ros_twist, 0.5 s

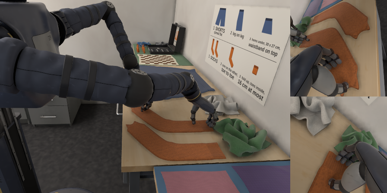R 677 93 162, 0 0 -100, 100 0 0, 47, tips 15 16 124, 21 78 125, 4 78 125, -12 79 122, -27 80 109. L 409 226 163, 0 0 -100, -58 82 0, 47, tips 15 -16 124, 21 -78 125, 4 -78 125, -12 -78 122, -27 -80 109. Base. Camera 379 -592 624, 6 89 -45, 100 -5 4

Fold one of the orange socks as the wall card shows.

right_twist: {linear: {x: 0.000, y: 0.001, z: -0.007}, angular: {x: 0.00, y: 0.00, z: 0.00}}
right_gripper: {position: 0.047}
right_thumb: {thumb_x: 0.000, thumb_y: 0.000, thumb_z: 0.000}
right_index: {index_x: 0.000, index_y: 0.000, index_z: 0.000}
right_middle: {middle_x: 0.000, middle_y: 0.000, middle_z: 0.000}
right_ring: {ring_x: 0.000, ring_y: 0.000, ring_z: 0.000}
right_little: {little_x: 0.000, little_y: 0.000, little_z: 0.000}
left_twist: {linear: {x: 0.000, y: 0.000, z: -0.006}, angular: {x: 0.00, y: 0.00, z: 0.00}}
left_gripper: {position: 0.047}
left_thumb: {thumb_x: 0.000, thumb_y: 0.000, thumb_z: 0.000}
left_index: {index_x: 0.000, index_y: 0.000, index_z: 0.000}
left_middle: {middle_x: 0.000, middle_y: 0.000, middle_z: 0.000}
left_ring: {ring_x: 0.000, ring_y: 0.000, ring_z: 0.000}
left_little: {little_x: 0.000, little_y: 0.000, little_z: 0.000}
cmd_vel: {linear: {x: 0.000, y: 0.000}, angular: {z: 0.000}}
